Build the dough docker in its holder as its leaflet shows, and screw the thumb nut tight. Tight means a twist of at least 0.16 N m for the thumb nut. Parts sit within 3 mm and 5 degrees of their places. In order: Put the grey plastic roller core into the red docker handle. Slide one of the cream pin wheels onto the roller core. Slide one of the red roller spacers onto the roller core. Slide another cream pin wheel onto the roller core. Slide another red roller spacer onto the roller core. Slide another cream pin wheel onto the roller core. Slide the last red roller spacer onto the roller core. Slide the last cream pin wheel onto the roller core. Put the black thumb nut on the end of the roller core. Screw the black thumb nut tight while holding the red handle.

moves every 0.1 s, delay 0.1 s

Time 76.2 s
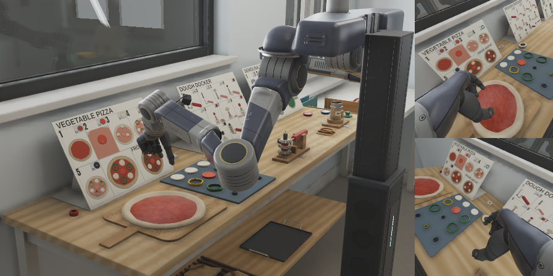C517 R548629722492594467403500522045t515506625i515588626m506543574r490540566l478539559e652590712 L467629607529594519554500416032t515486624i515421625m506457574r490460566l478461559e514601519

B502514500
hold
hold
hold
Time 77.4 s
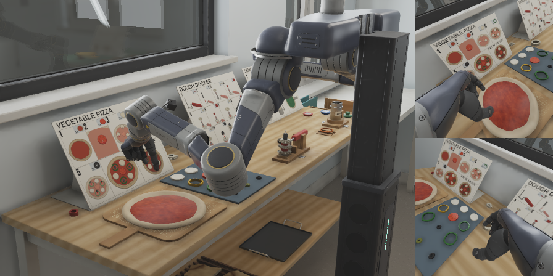C517 R535632720489594468405500532040t515508625i515584626m506543574r490540566l478539559e641591711 L455633604527594521563499422026t515482624i515424625m506457574r490460566l479461559e507603517

R455520510501517500500t500503500e463508515 L459523506500483501500t500499500i500502500m500499500r500501500l499500500e487505513
R455519509501517501500t500500499i500498500e460513511 L459524506500482501500t500495499i501506499m500500499r500500499l500500499e487506515
R455519509501518501500t500505500i500493500m500500498r500500498l500500499e457516507 L459523506500482501500t500502501i500497501m500500502r500500501l500500501e486505517
R455520510501518500500t500501500i500498500m501500500r500499500l501500500e454516503 L459523506500482501500e484504519
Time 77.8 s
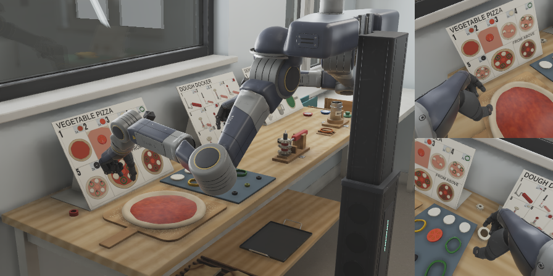C517 R515641725482594471416501555036t515511625i515581626m506543574r490540566l478539559e625596718 L436643608522594527580499440021t515479624i515429625m507456573r490460565l478461559e501605523

R455520510501518500500i500502500m500500501r500500501e452516500 L459523506500482501500r500500501e483504522
R455520510501518501500r500500501l500500501e450514497 L459523507500482501500t500501500i500499500e482503524
R455520511501518501500e449511494 L459523507500483501500e481501526
R455521511501518500500e446508491 L460521506500483502500e481500527
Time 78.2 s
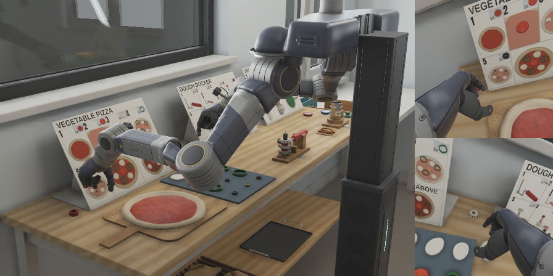C517 R494650730475594477434500575034t515513625i515581626m506543574r490540566l479539559e605602719 L418654611514594532593499463024t515480625i515426626m506457574r490460566l478461559e494606532

R455520510501518500500e444503489 L464519506500484502500
R456519509501517501500e444499486 L472515505500488501500
R460517509501516501500e445495483 L481510503500492501500
R470513507500513501500 L491503501500495501500
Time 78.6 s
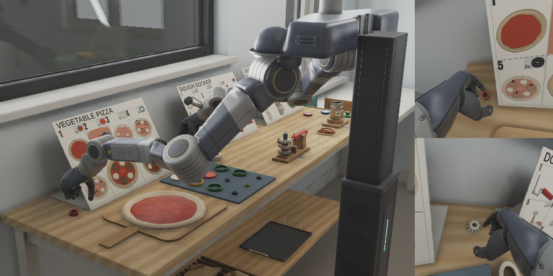C517 R474660735470594485455500589035t515512625i515581626m506544574r490540566l478539560e581603714 L402663614506594534599499484024t515480625i515426626m506457575r490460566l478461559e486606544

R480508505500509501500
R491503503501505500500 L502498499
hold
R501499501
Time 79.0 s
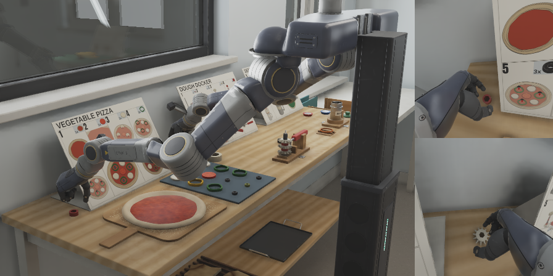C517 R464664737468594489467500595035t515512625i515581626m506544574r490540566l478539560e567601709 L399664614504594534599500489024t515480625i515426626m506457575r490460566l478461559e485606546

hold
hold
hold
L501499500
